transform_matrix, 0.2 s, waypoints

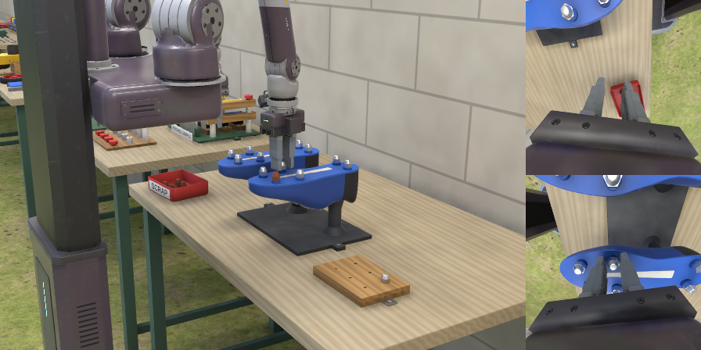R 342 -45 192, 0 0 -100, 98 18 0, 25. L 297 241 234, 2 -5 -100, -94 34 -3, 30. Base. Camera -439 -1363 641, 46 84 -30, 87 -49 -1
right matrix: -0.175 0.985 -0.002 0.342 0.985 0.175 0.001 -0.045 0.001 -0.002 -1.000 0.192; gripper: 0.025
left matrix: -0.344 -0.939 0.015 0.297 -0.938 0.343 -0.045 0.241 0.037 -0.030 -0.999 0.234; gripper: 0.030
base: 0.000 0.000 0.000

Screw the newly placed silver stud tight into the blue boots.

right matrix: -0.651 0.759 -0.004 0.342 0.759 0.651 -0.001 -0.045 0.002 -0.004 -1.000 0.191
left matrix: -0.624 -0.781 0.011 0.298 -0.781 0.623 -0.047 0.241 0.030 -0.038 -0.999 0.233
